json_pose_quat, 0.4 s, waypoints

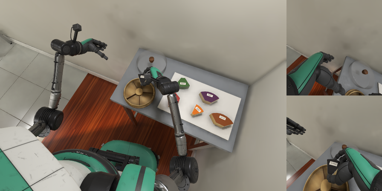R 523 -107 99, -2 64 -77, 100 4 0, 34, tips 15 13 124, 15 79 125, 7 45 63, -10 42 56, -22 42 51. L 600 110 183, 11 -73 -68, -85 -42 31, 96, tips 15 12 123, 21 -106 124, 4 -106 125, -13 -107 122, -28 -104 102. Base. Camera 147 -229 819, 36 13 -92, 20 -98 -6
{"right": {"position": [0.523, -0.107, 0.099], "rotation": [0.243, -0.653, -0.678, -0.235], "gripper": 0.034, "thumb": [0.015, 0.013, 0.124], "index": [0.015, 0.079, 0.125], "middle": [0.007, 0.045, 0.063], "ring": [-0.010, 0.042, 0.056], "little": [-0.022, 0.042, 0.051]}, "left": {"position": [0.600, 0.110, 0.183], "rotation": [0.322, 0.807, -0.433, 0.240], "gripper": 0.096, "thumb": [0.015, 0.012, 0.123], "index": [0.021, -0.106, 0.124], "middle": [0.004, -0.106, 0.125], "ring": [-0.013, -0.107, 0.122], "little": [-0.028, -0.104, 0.102]}, "base": [0.000, 0.000, 0.000]}

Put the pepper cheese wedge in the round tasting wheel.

{"right": {"position": [0.524, -0.076, 0.089], "rotation": [0.266, -0.587, -0.735, -0.211], "gripper": 0.019, "thumb": [0.016, 0.028, 0.122], "index": [0.016, 0.064, 0.123], "ring": [-0.011, 0.042, 0.056], "little": [-0.021, 0.041, 0.052]}, "left": {"position": [0.600, 0.110, 0.182]}}
